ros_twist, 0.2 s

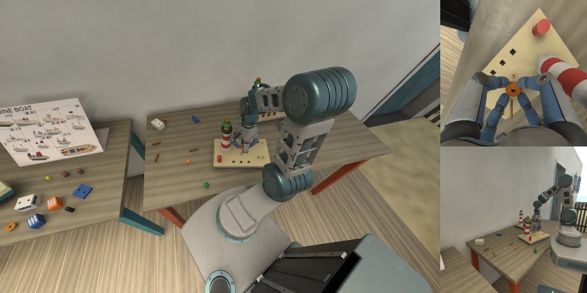R 311 -245 111, 0 -1 -100, 82 -58 1, 31, tips 0 -26 157, 25 0 156, 0 24 156, -25 0 156. Base. Head -35 54. Camera -1 122 754, 48 -34 -81, -58 -82 0

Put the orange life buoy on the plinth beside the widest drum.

twist: {linear: {x: -0.005, y: 0.013, z: -0.119}, angular: {x: 0.00, y: 0.00, z: 0.00}}
gripper: {position: 0.029}
thumb: {thumb_x: 0.000, thumb_y: 0.000, thumb_z: 0.000}
index: {index_x: 0.000, index_y: 0.000, index_z: 0.000}
middle: {middle_x: 0.000, middle_y: 0.000, middle_z: 0.000}
ring: {ring_x: 0.000, ring_y: 0.000, ring_z: 0.000}
cmd_vel: {linear: {x: 0.000, y: 0.000}, angular: {z: 0.00}}
head: {pan: 0.00, tilt: 0.00}
